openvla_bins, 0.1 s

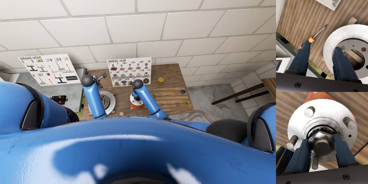R -2 39 833, 0 40 92, 64 -70 31, 45. L -318 -64 760, -12 0 99, 42 91 6, 44. Base. Camera 917, 0 -40 -92

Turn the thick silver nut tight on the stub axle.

128 128 128 128 128 128 99 128 128 128 128 128 128 120 128 128 128
